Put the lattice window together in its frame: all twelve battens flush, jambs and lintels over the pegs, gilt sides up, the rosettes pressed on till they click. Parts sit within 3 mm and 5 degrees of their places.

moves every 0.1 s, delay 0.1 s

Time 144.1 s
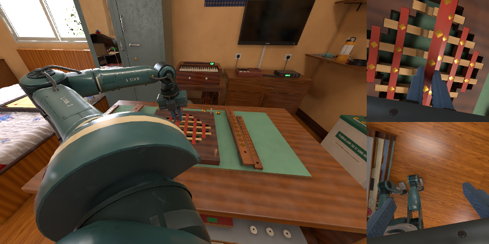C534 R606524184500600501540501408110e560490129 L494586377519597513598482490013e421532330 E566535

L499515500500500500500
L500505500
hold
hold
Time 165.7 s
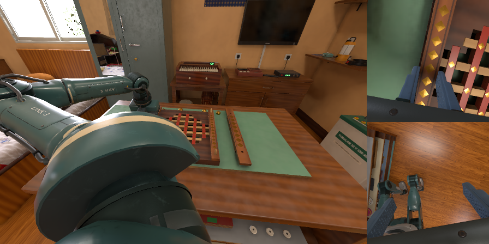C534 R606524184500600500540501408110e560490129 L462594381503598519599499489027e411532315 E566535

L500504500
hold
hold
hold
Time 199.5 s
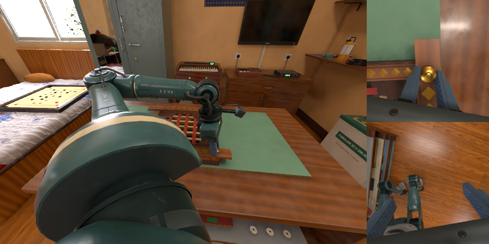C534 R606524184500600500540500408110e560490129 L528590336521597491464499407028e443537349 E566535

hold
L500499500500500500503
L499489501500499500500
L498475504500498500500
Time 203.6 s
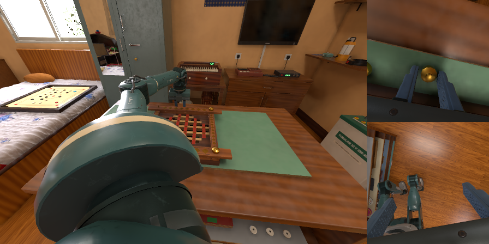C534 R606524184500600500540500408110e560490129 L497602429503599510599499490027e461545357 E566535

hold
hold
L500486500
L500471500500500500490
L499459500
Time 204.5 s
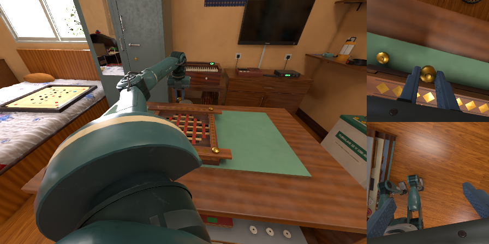C535 R606524184500600500540500408110e560490129 L494583428502599511600499493025e460542357 E566535

L448495478500474500500
L449503479499475500500e458484477
L458508482499479500500e468489479
L474515489499486500500e480495485
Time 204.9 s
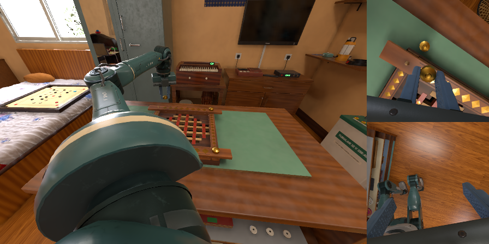C534 R606524184500600500540501408110e560490129 L474579420497599511596499528025e442535349 E566535

L487519495500493500500e490499493
L496514499e496501497
Le499500499
hold
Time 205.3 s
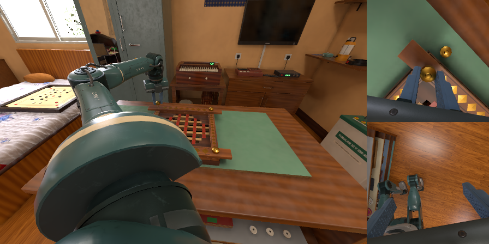C535 R606524184500600500540500408110e560490129 L467585417496599510591499540025e436534345 E566535

L500499500
hold
hold
L500501500
L499503499499500500500
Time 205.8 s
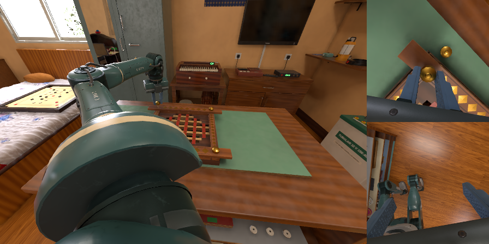C534 R606523184500600500540501408110e560490129 L467585417496599510592499540025e436534345 E566535

L499505499
L500505500
L500505500
L500506500
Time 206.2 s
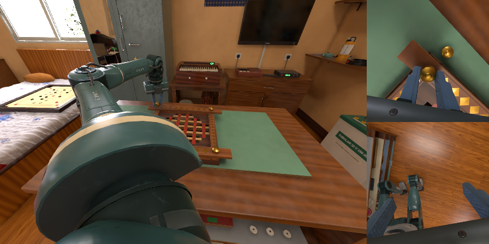C534 R606523184500600500540500408110e560490129 L467587417496600509592500540025e436534345 E566535

L500506500
L500506500
L499506499
L499505499
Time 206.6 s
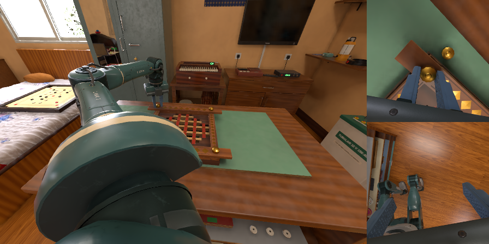C535 R606523184500600500540500408110e560490129 L467589417497599510592499540025e436534345 E566535

L499505499
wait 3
L499503499
L499501499
L499499498
L499498498
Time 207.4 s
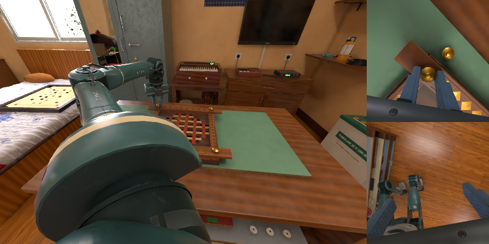C534 R606524184500600500540501408110e560490129 L467589417497599510592499540025e436534345 E566535

hold
hold
L500499499500500500500
hold
hold
hold
L500500500
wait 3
L500500500500500500515
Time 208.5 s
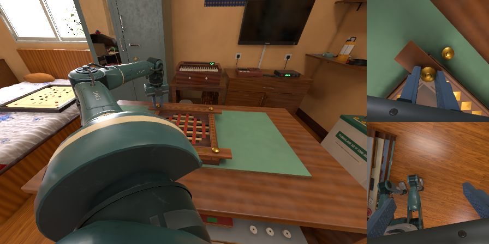C534 R606523184500600500540500408110e560490129 L467589417497599510592499540025e436534345 E566535

L500500500500500500509
hold
hold
L500497500500500500503
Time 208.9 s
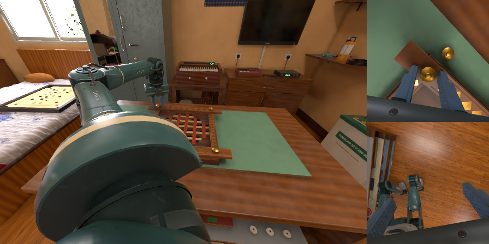C534 R606523184500600500540500408110e560490129 L467589417496599510592499540034e436534345 E566535

L500486500500502500500
L500474501500505501500
L503474504503514501500
L506481509505524501500
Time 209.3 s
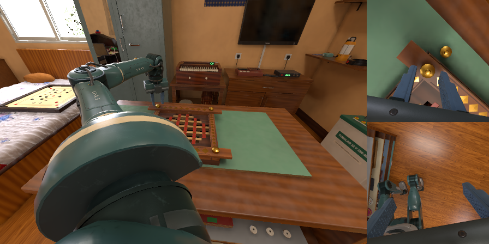C534 R606523184500600500540500408110e560490129 L467584418496599510593500537037e436533345 E566535

L507492512507529501500
L508501512507528501500
L506508509505520500500
L504511507503512500500
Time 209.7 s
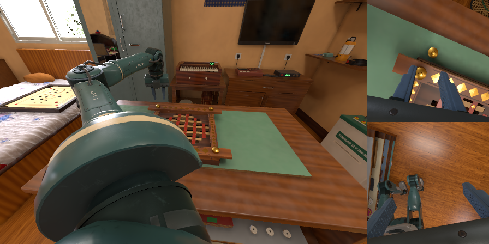C534 R606523184500600500540500408110e560490129 L470579422501598520600499500037e436533345 E566535

L502509504501506500500
hold
hold
hold
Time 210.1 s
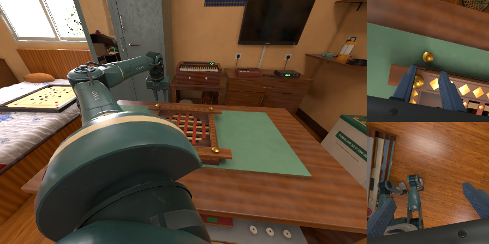C535 R606523184500600500540500408110e560490129 L471583424503598522599499488037e436533345 E566535

L500515504501499499500
L501531508
L501538509
L501536509
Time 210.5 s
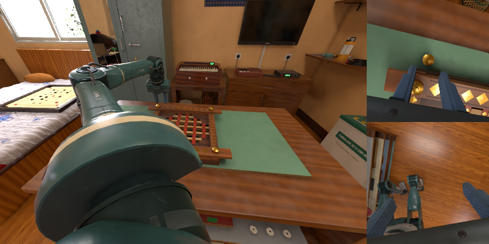C534 R606523184500600501540501408110e560490129 L471589425504597522599498489037e437534346 E566535

L500527507e507507505
L501519504e505507504
L501509502
hold
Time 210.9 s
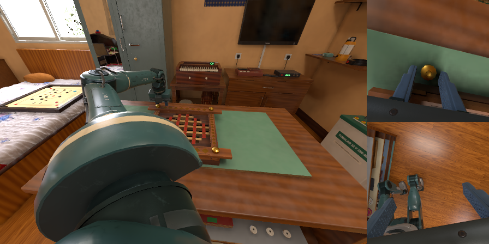C535 R606523184500600500540501408110e560490129 L472601428504597522599498490037e440537348 E566535

hold
L500500500501500500480
hold
hold
